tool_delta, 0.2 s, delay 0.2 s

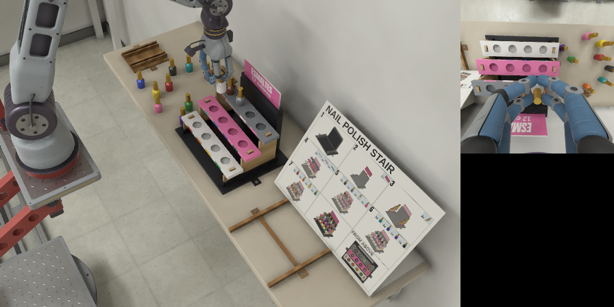R -35 968 1101, 0 100 0, -57 0 82, 0, tips 18 -6 146, 18 7 146, -18 13 147, -18 -14 146. Base. Camera 1215, 0 77 64, 100 -1 0

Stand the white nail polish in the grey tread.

R469417506500501506500t500502499i500497498m500494498r500505498 B500500500
